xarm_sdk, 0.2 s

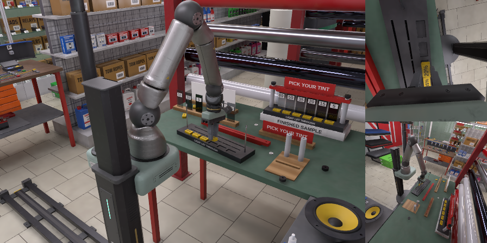R 352 -96 61, -13 -6 -99, -98 14 12, 21. Base. Camera -654 -767 715, 69 58 -43, 63 -78 -4
arm.set_servo_cartesian([352.3, -95.8, 60.6, 172.9, -4.3, -97.3])
arm.set_gripper_position(160)
base.move(0.0, 0.0, 0.0)

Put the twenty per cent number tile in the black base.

arm.set_servo_cartesian([352.2, -95.7, 49.6, 173.1, -4.5, -97.1])
arm.set_gripper_position(0)
base.move(0.0, 0.1, 0.0)
